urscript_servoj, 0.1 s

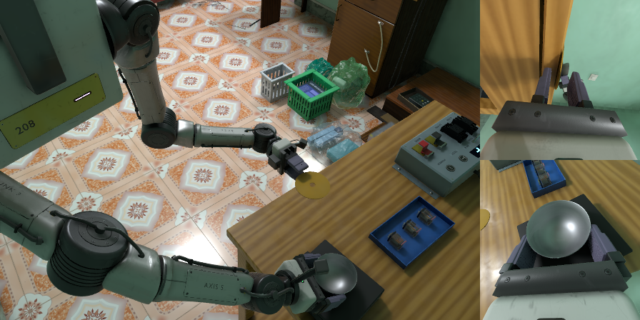R joints 70 -13 -126 36 44 14 -126, 639 206 63, 39 81 -44, 90 -43 0, 89. L joints -8 2 46 87 -78 59 -9, 392 468 3, 98 -20 0, 0 0 100, 31. Torso joints 373. Base. Camera 742 -179 849, -45 49 -74, 74 67 0
servoj([1.2259, -0.2225, -2.1969, 0.6235, 0.7624, 0.2499, -2.2069]) # right
rq_move(15) # right
servoj([-0.1434, 0.0277, 0.8101, 1.5098, -1.3609, 1.0301, -0.1649]) # left
rq_move(172) # left
set_torso([0.373])
set_base([0.000, 0.000, 0.0000])

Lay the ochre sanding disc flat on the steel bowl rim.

servoj([1.2260, -0.2234, -2.1978, 0.6219, 0.7624, 0.2511, -2.2059]) # right
rq_move(19) # right
servoj([-0.1431, 0.0298, 0.8112, 1.5082, -1.3593, 1.0312, -0.1652]) # left
rq_move(255) # left
set_base([0.000, 0.000, -0.0004])
